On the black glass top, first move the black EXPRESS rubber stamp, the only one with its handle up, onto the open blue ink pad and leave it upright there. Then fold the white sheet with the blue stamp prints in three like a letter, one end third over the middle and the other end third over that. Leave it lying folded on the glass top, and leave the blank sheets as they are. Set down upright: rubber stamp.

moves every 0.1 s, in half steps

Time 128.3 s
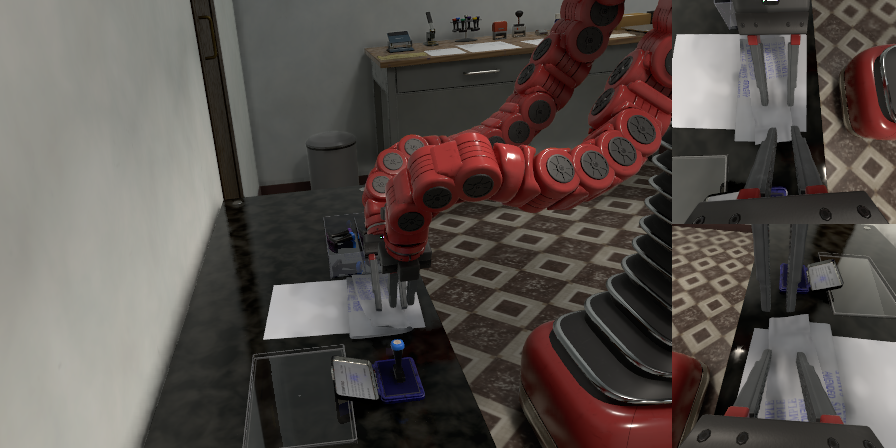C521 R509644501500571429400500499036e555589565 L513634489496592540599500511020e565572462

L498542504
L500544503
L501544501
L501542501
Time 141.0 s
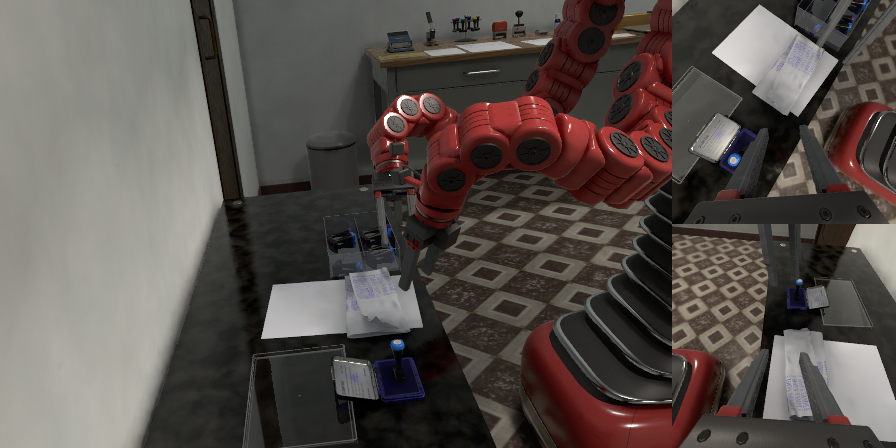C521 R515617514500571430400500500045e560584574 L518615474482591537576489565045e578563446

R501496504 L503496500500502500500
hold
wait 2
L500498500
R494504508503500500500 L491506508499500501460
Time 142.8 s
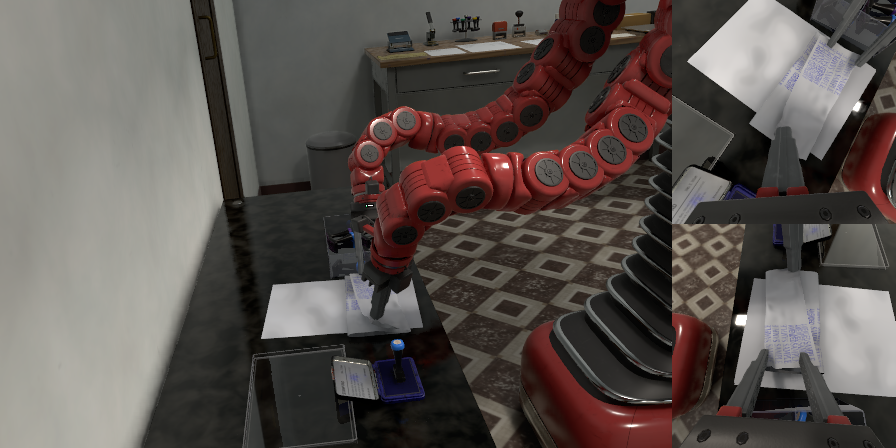C521 R503640530500585447400501501045e552582578 L501640489482591537576489564000e563574467

R503536503 L500532497
R501528504 L500526494
R500522503 L500520494
R500516503 L499514496
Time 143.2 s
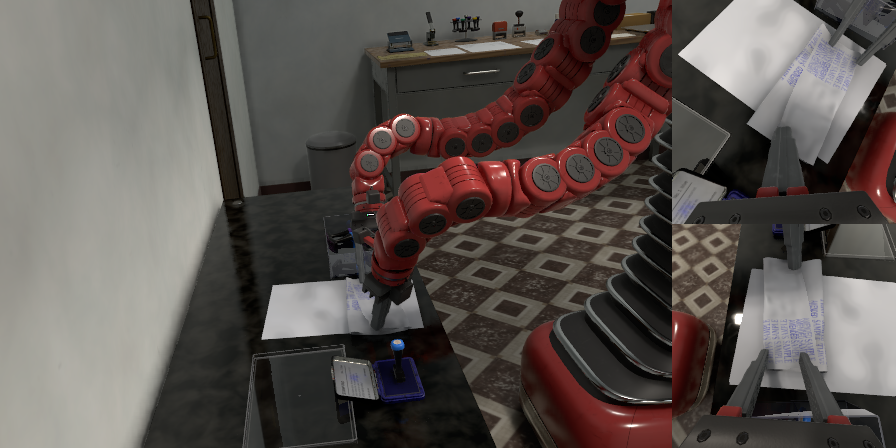C521 R503644530500585447400500501044e552584577 L501645488482591537576489564000e563576468

hold
hold
hold
R503502500 L503498500
hold
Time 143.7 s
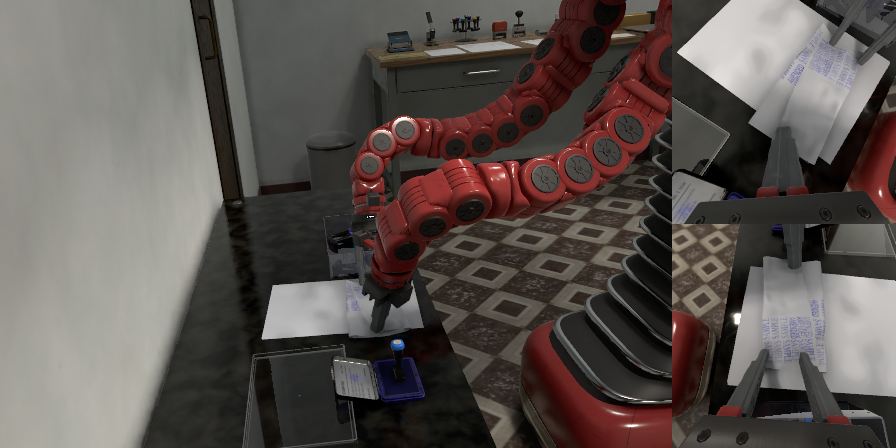C521 R503645530499585447400500501044e552584577 L501646488482591537576489564000e563577468

R503500500
R503496500 L500494500
R503482500 L501478501
R503464500 L503462503
R501446499 L503444503
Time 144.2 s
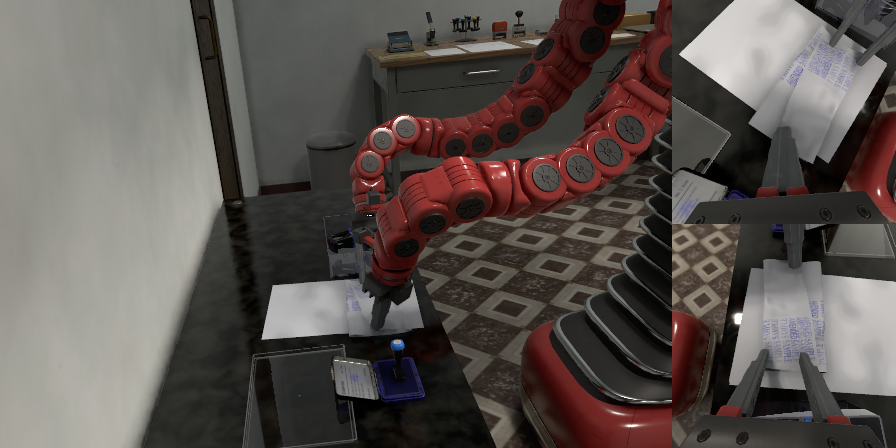C521 R503644530500585448400500501045e552584577 L501644488482591537576489564000e563576467

R501434499500500500505 L504434502500500500540
R504428499 L509428497500500500540
R510426499500500500500 L519426493500500500540
R517424500 L535424478500500500540
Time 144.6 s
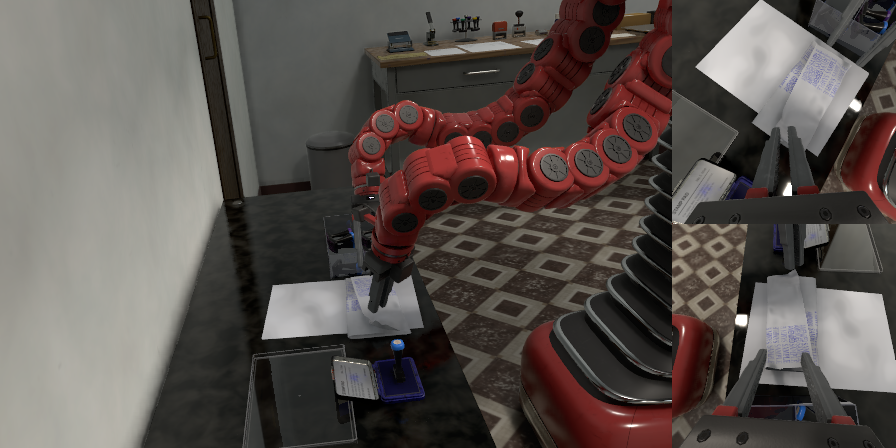C521 R504633530499585448400500502050e552581578 L502633488481591536576490564018e564572464

R527420502e504476519 L549422465501500499532
R534422504e505474528 L562422455501500499500
R538424503e505472534 L568426450
R537434504e502472534 L562434452
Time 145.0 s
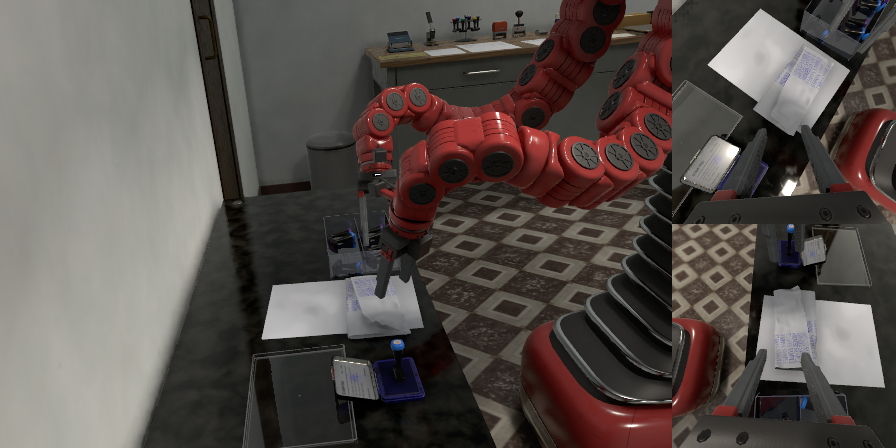C521 R508622531498585448400499502050e554577582 L510621482481591536576490565050e572567454

R530444502e501474530 L555446462
R520462501 L538466473
hold
hold
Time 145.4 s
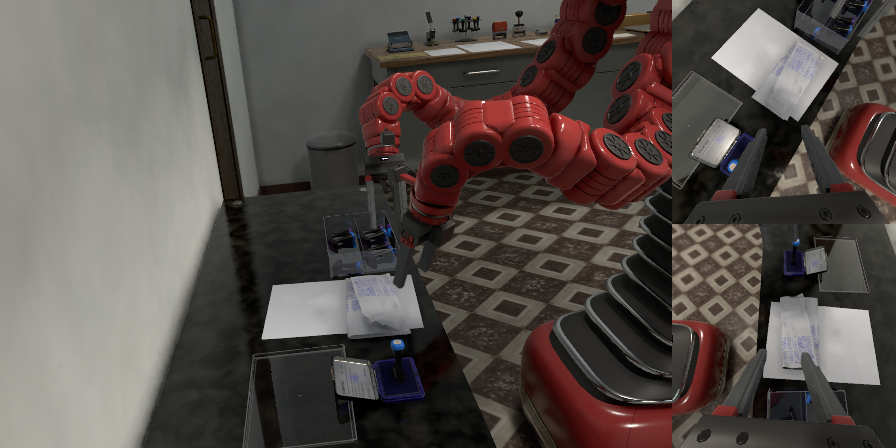C521 R512615531499585448400500502050e554574586 L517615477481591536576490565050e577563448

L503496500
hold
hold
hold
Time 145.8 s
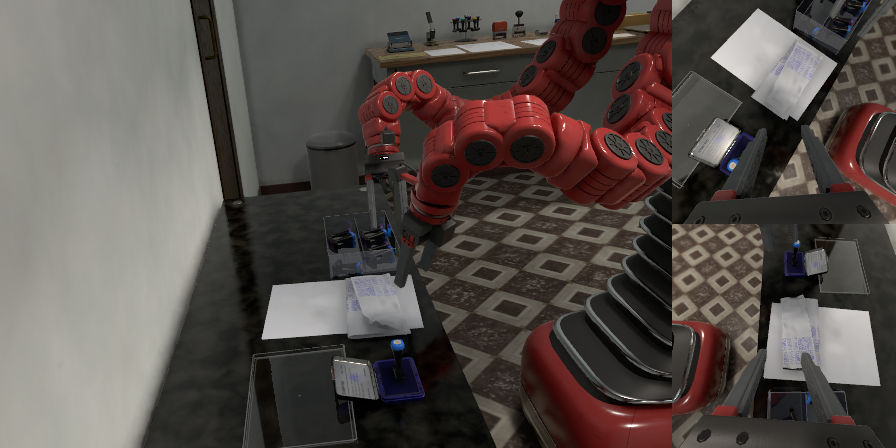C521 R512615531499585448400500502050e554574586 L517614477482591537576489564050e577563447

hold
hold
hold
hold
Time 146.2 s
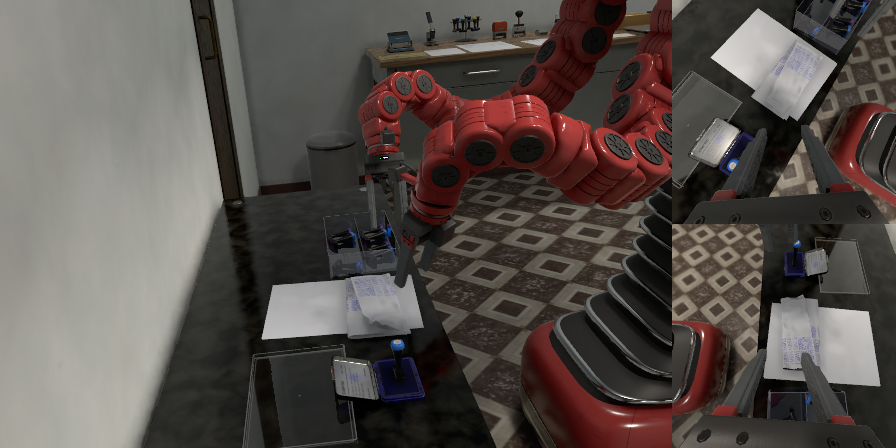C521 R512615531499585448400500501050e554574586 L517614477482591537576489564050e577563447

done
